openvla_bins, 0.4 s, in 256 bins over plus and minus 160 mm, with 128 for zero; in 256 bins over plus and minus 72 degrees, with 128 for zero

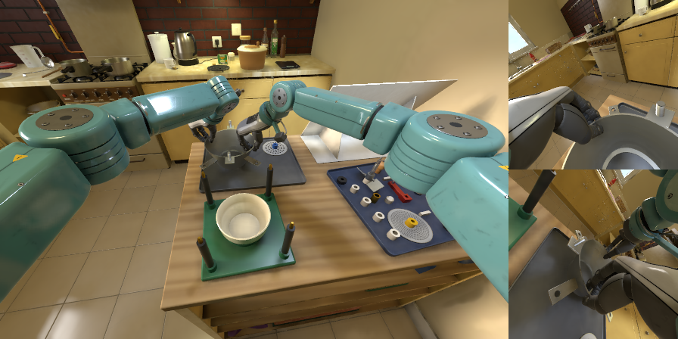R -9 -73 596, 8 55 83, -95 -20 22, 1, tips 16 37 124, 24 54 125, 6 53 124. L -159 -104 629, 8 54 84, 96 20 -22, 0, tips 16 -40 123, 24 -52 125, 7 -51 124. Base. Camera 1299, 0 -74 -67

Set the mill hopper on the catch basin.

126 127 88 128 143 142 1 128 133 126 127 126 127 128 126 127 136 110 105 128 142 142 0 128 128 128 128 129 128 128 128 128 128 128 128
